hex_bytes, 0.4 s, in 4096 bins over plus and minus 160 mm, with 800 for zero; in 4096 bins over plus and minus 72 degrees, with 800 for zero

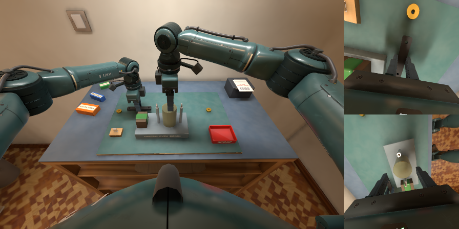R -7 316 376, 1 100 0, 3 0 -100, 75. L -166 444 474, 0 100 0, -2 0 100, 21. Base. Head -1 46. Camera 490, 0 72 69, 100 0 0

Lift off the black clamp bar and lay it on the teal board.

7D68168AF7FA7FD80D50C82780990C800800800FF8800800800800800
